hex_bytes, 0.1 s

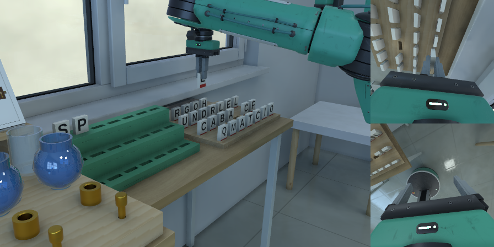R 500 104 1351, 0 100 0, 78 0 63, 110. L 62 252 1275, 0 100 1, -79 0 62, 11. Base. Camera 369, 1 32 95, 100 -2 0

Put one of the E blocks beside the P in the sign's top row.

8017FC7FF80080080000092D7DD7F4800800800FFF800800800
